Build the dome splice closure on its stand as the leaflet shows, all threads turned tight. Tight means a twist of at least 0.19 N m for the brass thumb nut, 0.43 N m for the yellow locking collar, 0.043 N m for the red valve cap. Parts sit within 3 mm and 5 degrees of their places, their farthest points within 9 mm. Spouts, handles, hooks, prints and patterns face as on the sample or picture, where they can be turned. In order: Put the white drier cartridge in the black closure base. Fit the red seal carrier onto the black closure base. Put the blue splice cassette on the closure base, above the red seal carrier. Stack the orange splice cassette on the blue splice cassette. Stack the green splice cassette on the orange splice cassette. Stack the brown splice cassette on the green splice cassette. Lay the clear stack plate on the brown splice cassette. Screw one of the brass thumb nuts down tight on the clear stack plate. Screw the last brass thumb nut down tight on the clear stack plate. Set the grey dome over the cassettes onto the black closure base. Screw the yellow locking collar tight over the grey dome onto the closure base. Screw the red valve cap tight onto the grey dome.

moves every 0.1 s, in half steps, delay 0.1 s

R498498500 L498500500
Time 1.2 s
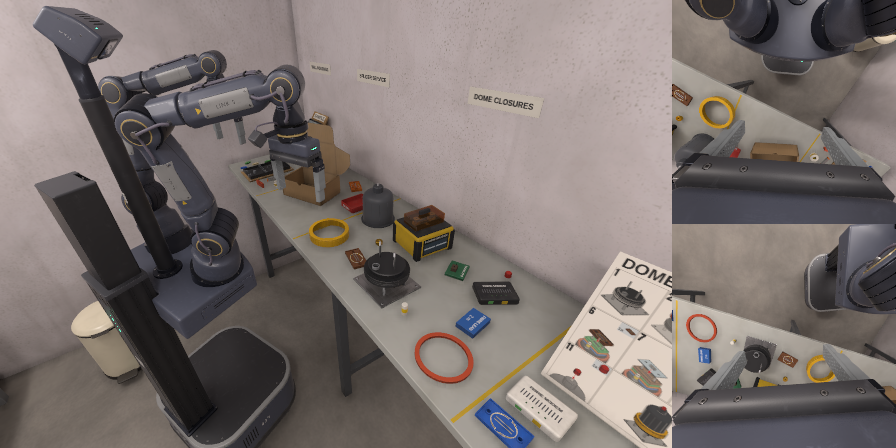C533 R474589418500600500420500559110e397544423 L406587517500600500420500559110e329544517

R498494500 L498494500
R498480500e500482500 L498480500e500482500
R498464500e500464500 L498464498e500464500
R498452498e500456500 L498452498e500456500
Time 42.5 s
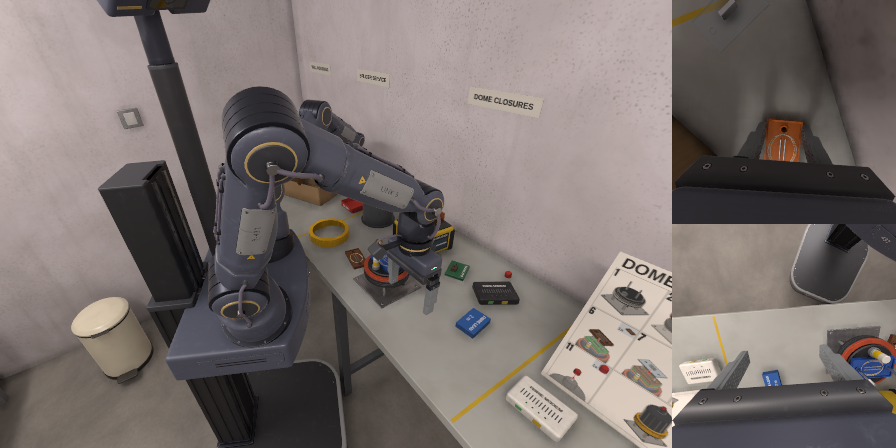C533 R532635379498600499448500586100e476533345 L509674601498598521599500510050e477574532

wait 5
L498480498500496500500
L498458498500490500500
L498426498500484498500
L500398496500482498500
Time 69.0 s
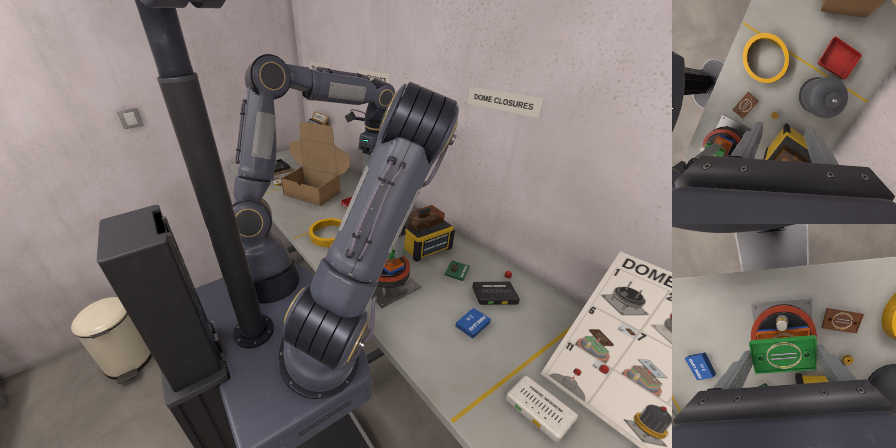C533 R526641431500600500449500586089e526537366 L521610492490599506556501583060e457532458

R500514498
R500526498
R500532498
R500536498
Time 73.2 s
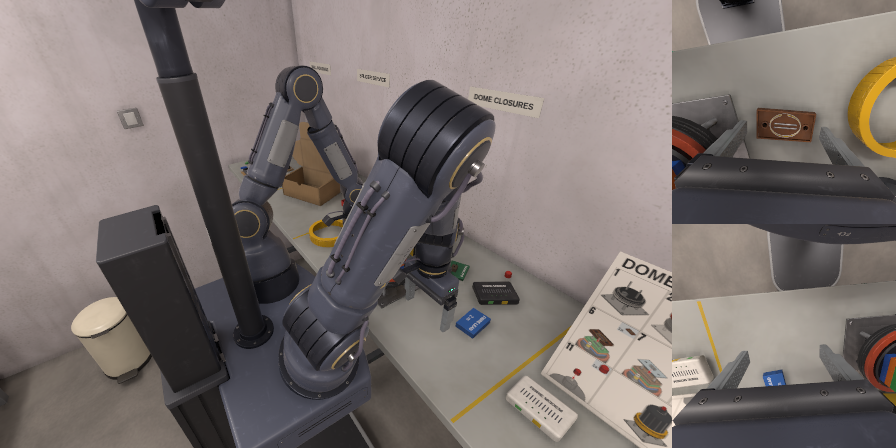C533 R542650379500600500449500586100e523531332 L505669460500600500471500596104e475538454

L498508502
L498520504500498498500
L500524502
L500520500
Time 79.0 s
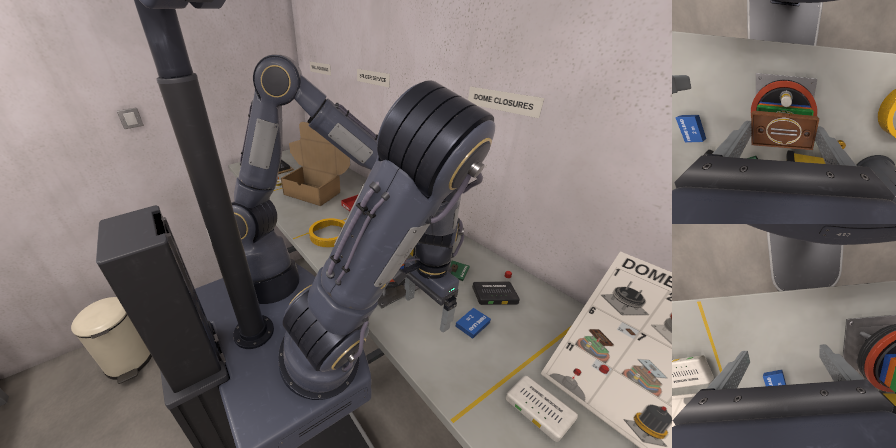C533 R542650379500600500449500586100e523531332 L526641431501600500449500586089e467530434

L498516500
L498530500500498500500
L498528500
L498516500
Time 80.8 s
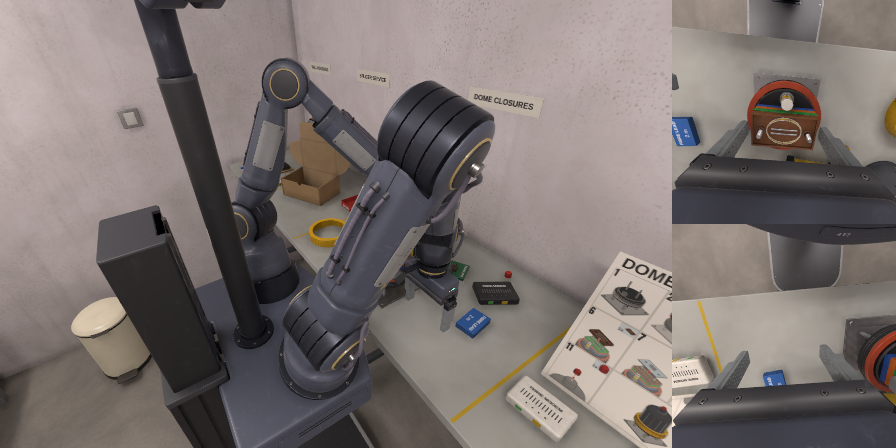C533 R542650379500600500449500586100e523531332 L526647431501600500448500585100e471532434

R498480500 L496474500
R498464500 L494456503
R496450498 L491442509
R496444498 L484438522
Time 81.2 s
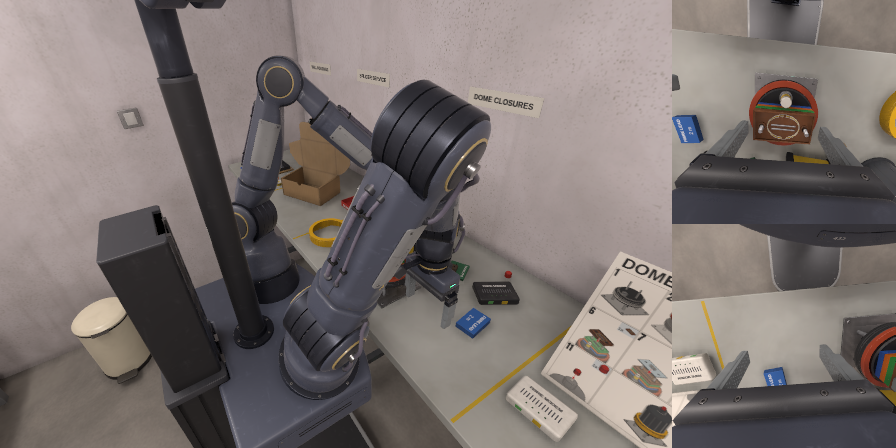C533 R542646379500600500449500586100e520531329 L526642431501600500448500585100e467530435

R498454500 L470446545
R498472500 L463460558
R498486502 L469470551
L479478532
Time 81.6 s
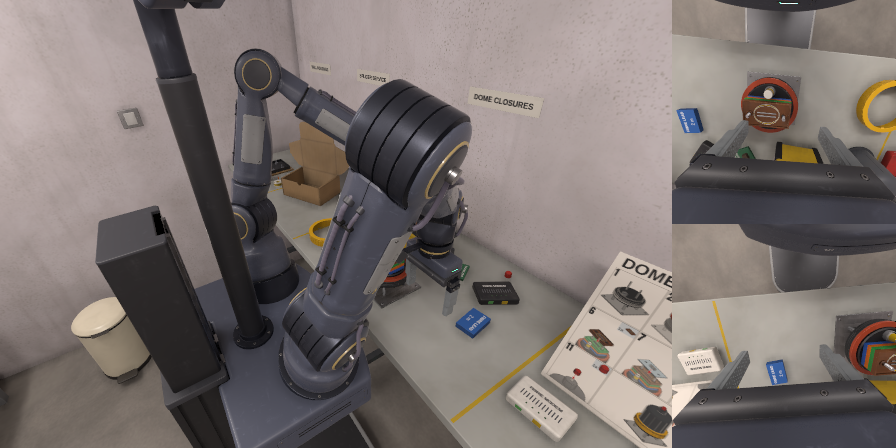C533 R542637379500600500449500586100e514529324 L521630440501600500448500585100e456527440

L489488513
hold
hold
hold
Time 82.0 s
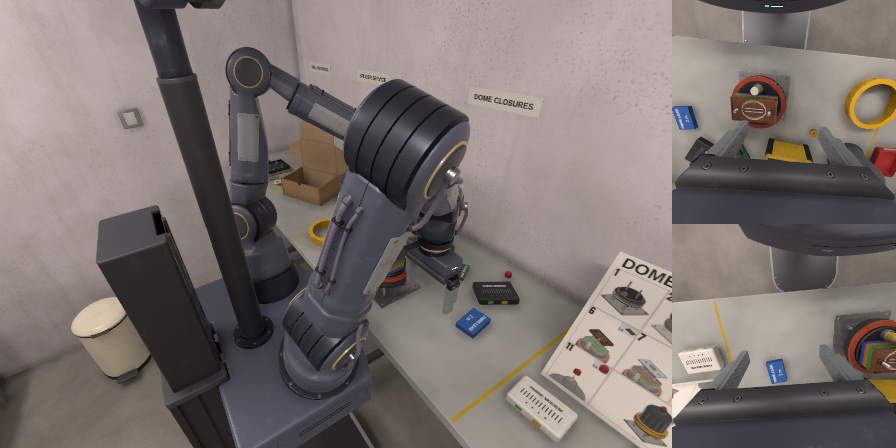C533 R542636380500600500449500586100e514529324 L518627444501600500448500585100e451527442

hold
L500500498
hold
hold
L498498498
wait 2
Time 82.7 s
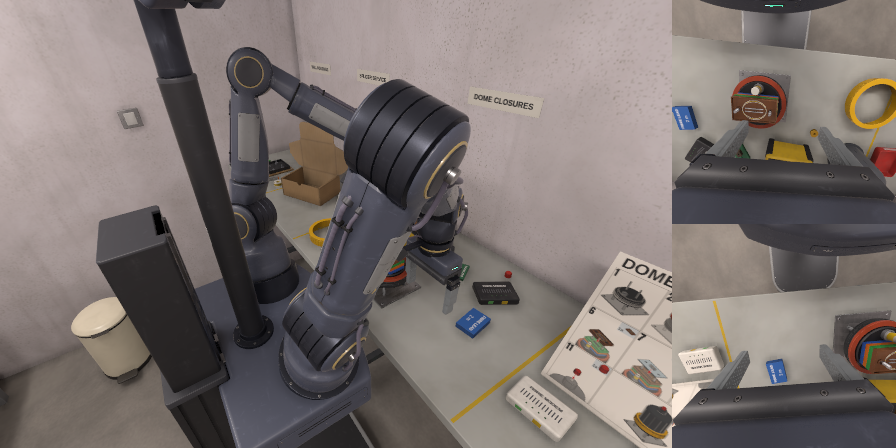C533 R542636379500600500449500586100e514529324 L518627444501600500448500585100e452527442

B500501500
B499504498
B498510496
B496517494
B495523493
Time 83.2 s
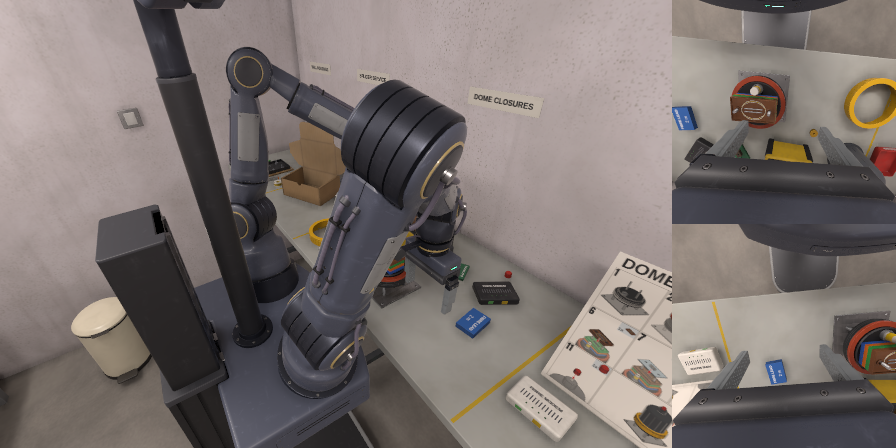C533 R541636380500600500449500586100e513529325 L518627445500600500448500586100e451527444

B494529490
B493535488
B491539486
B490545484
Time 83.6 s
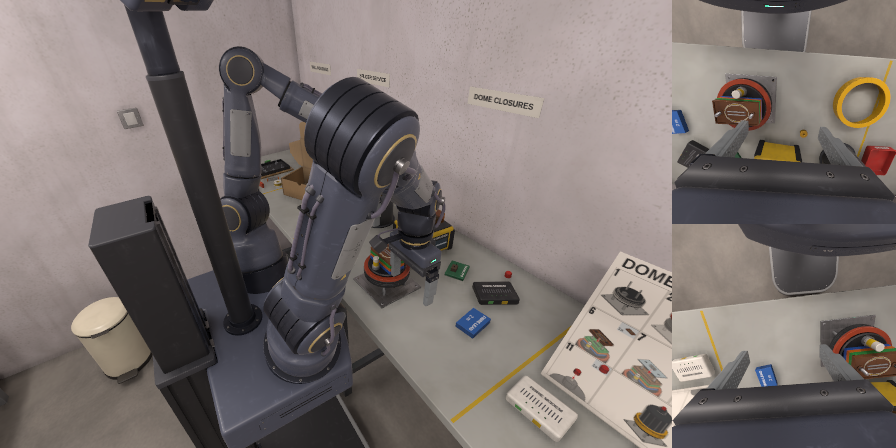C533 R532636387500600500452500587100e503529332 L511627452500600500451500587100e444527453

B490550483
B489555481
B488559480
B487560479
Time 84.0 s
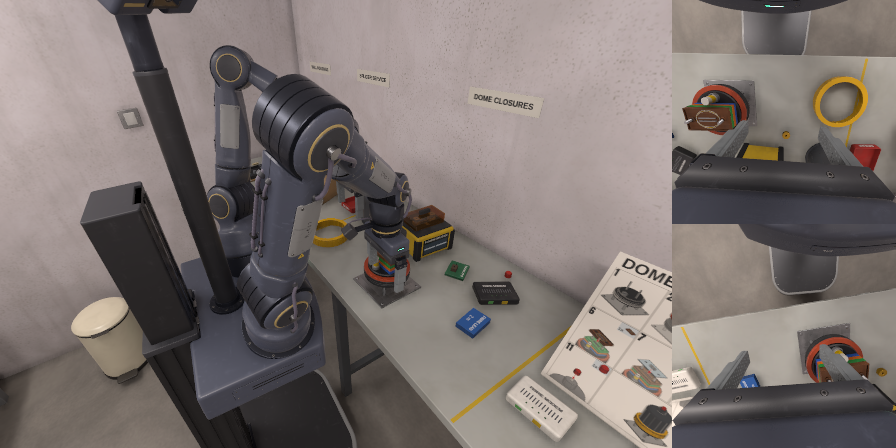C533 R518636399500600500456500590100e486529346 L501627465500600500456500590100e434527469

B487564478
B486568476
B486570476
B486570476
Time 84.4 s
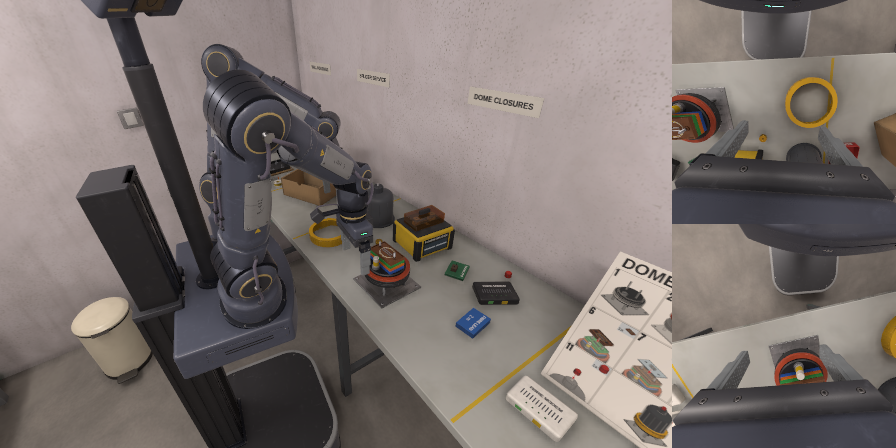C533 R501636415500600500462500593100e465529365 L488627482500600500462500592100e421527491

B486571475
B486572475
R498498500 B486571475
B486570476
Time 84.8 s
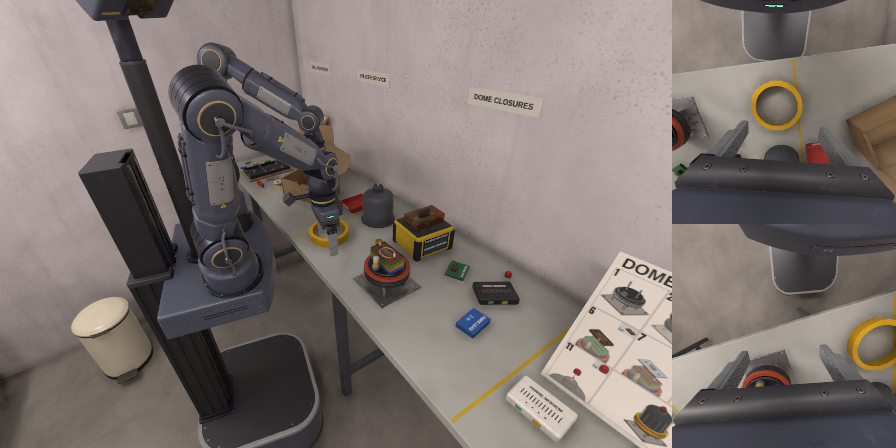C533 R483636436500600500470500595100e443529388 L475627504501600500469500595100e409527517

B486569476
B486567477
B487564477
B487562478
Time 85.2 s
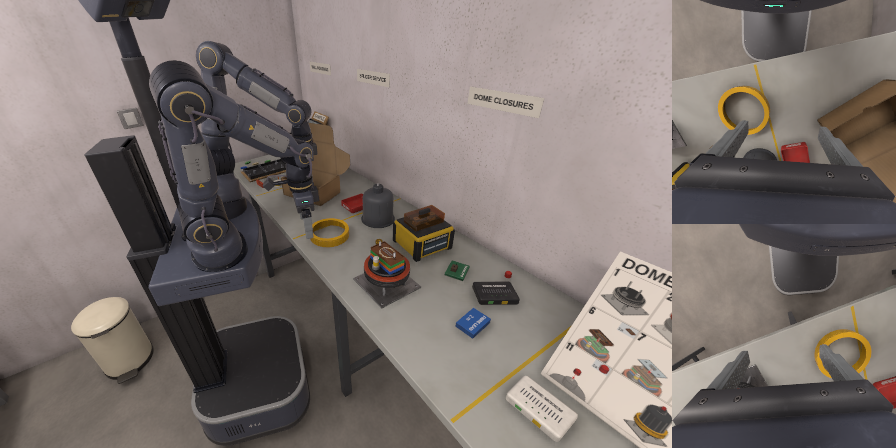C533 R465636459500600500477500597100e420529417 L462627528501600500477500597100e398527549

B488558480
B488555481
B490550483
B490547484
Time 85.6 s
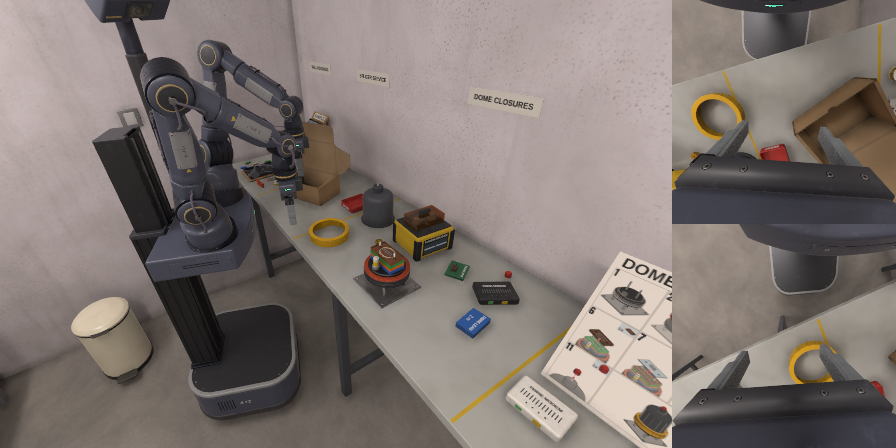C533 R454636475500600500483500599100e409529433 L455627544501600500482500598100e393527565

B491542485
B492537487
B494530489
B495524492
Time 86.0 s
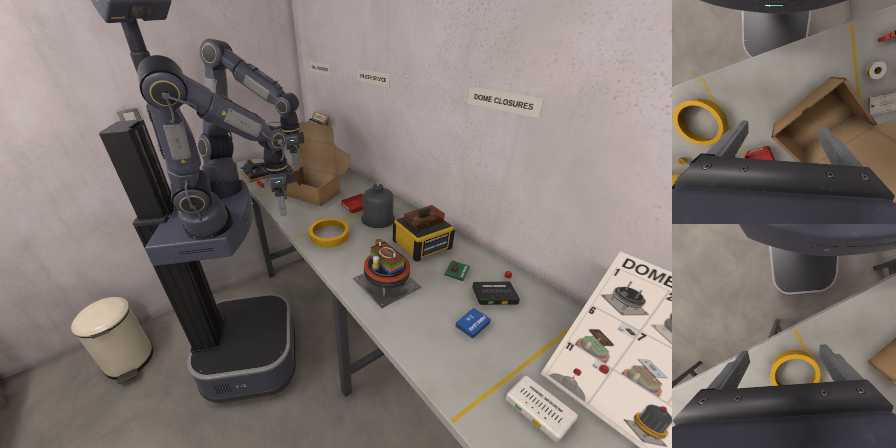C533 R446636489500600500487500599100e398529449 L450627558501600500486500599100e388527582

B496519493
B497513495
B498507498
hold
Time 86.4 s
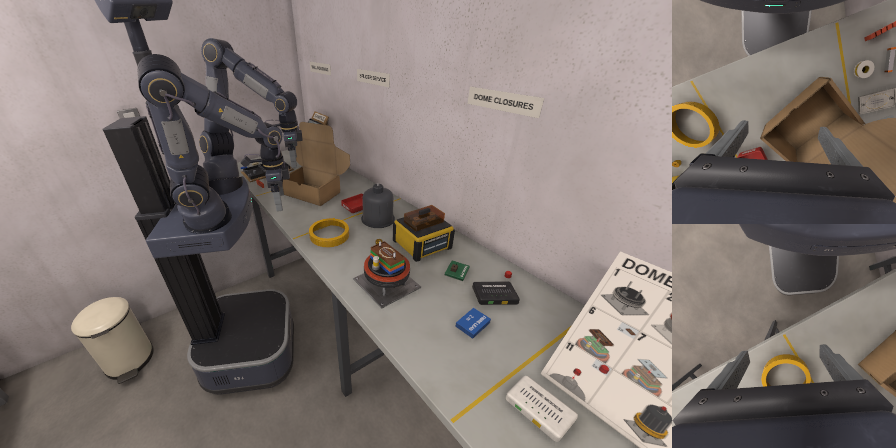C533 R443636496500600500490500599100e394529457 L448627564501600500489500599100e387527590

hold
hold
hold
hold
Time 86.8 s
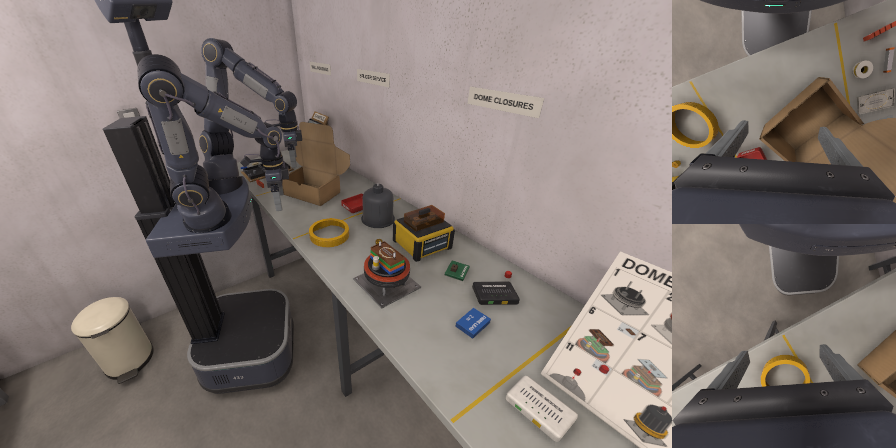C533 R442636496500600500489500599100e394529457 L448627564501600500489500599100e387527590

L501480510500498500460
L508456521500496500460
L518428538500490500460
L525408552500486500500
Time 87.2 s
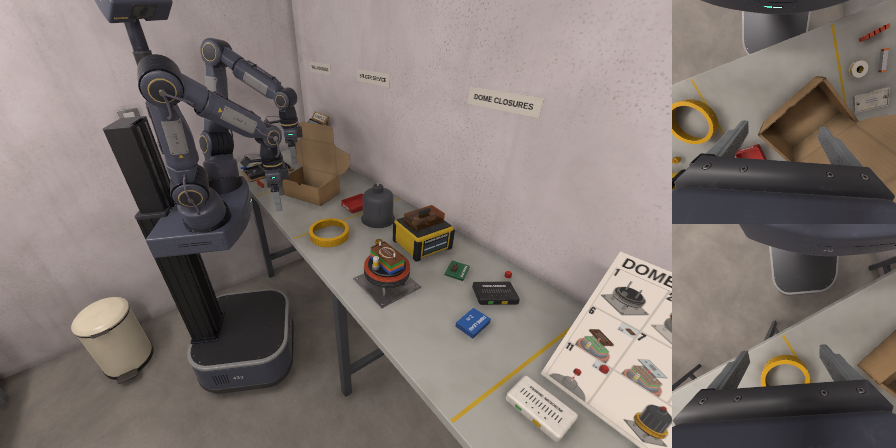C533 R442636496500600500489500599100e394529457 L449623566501600500487500599100e385527592

L532400563500482500460
L537402573500478500460
L546416582500476500463
L553434591500474500500
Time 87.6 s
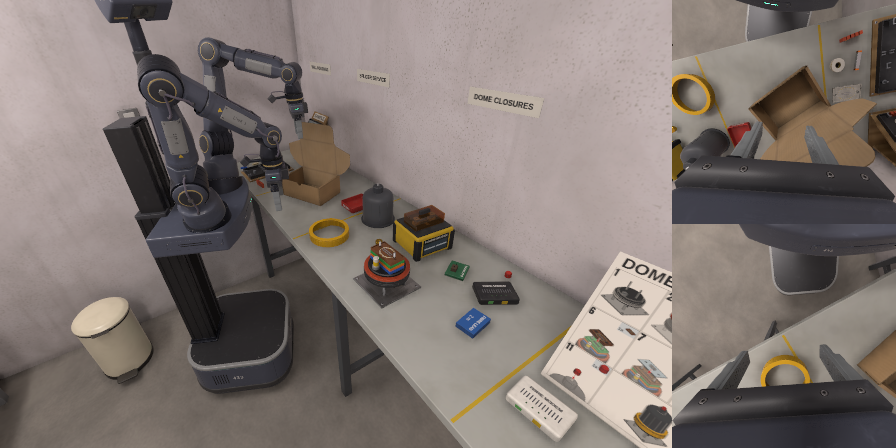C533 R442636496500600500489500599100e394529457 L456602579501600500474500597060e381527597

L558462603500472500500
L557494609502472500500
L551530610502472500500
L542558602500472500500
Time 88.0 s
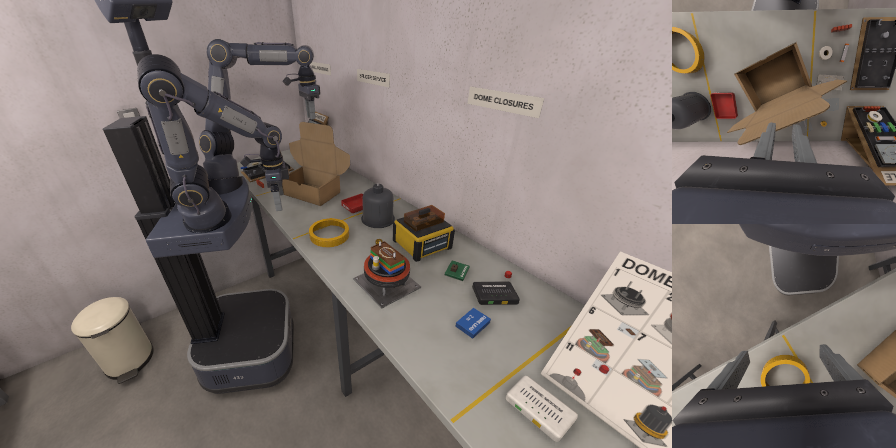C533 R442636496500600500490500599100e394529457 L470594604500600500453500588023e394530597

L533580593500472500500
L528594584502474498500
L525604570502476498500
L522614560500476500500
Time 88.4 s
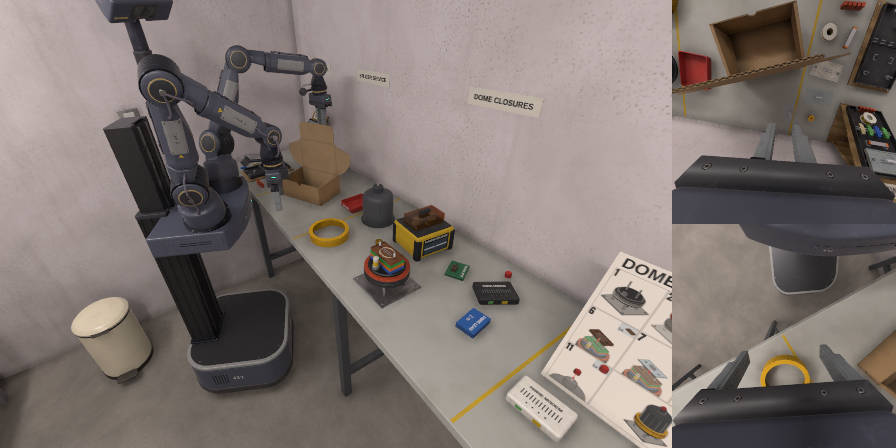C533 R442636496500600500489500599100e394529457 L478612623500600500436500577023e407536600

L521618550500478500500e567546509
L518620544502480498500
L516614539502482498500
L513606533500486498500
